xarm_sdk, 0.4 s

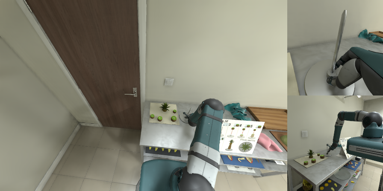R 647 -221 32, 46 25 -85, 54 -84 5, 11, tips 13 28 124, 15 64 125, 7 44 66. Base. Camera 21 181 919, 71 8 -70, 11 -99 0
arm.set_servo_cartesian([647.1, -221.5, 32.5, 176.8, -31.5, 34.5])
arm.set_gripper_position(99)
arm.move_thumb(13.4, 27.9, 124.1)
arm.move_index(15.3, 64.4, 125.5)
arm.move_middle(6.5, 43.8, 65.9)
base.move(0.0, 0.0, 0.0)

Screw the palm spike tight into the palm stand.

arm.set_servo_cartesian([645.8, -222.8, 31.2, 175.8, -46.3, 26.3])
arm.set_gripper_position(0)
arm.move_thumb(18.8, 55.8, 113.5)
arm.move_index(20.1, 36.4, 113.2)
arm.move_middle(6.5, 44.9, 62.9)
base.move(0.2, 0.0, 0.0)
